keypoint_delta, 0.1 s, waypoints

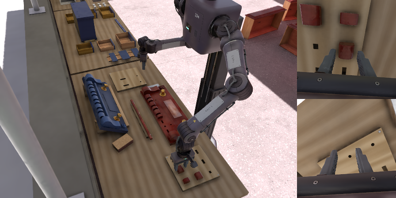R -24 1033 1475, 0 100 1, -7 1 -100, 37. L 177 1083 653, 0 100 0, -93 0 -37, 44. Base. Camera 1137, 1 68 73, 100 -1 0

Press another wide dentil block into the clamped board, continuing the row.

R500500501499501499500501499 L502516501499500499499501500 B500500500
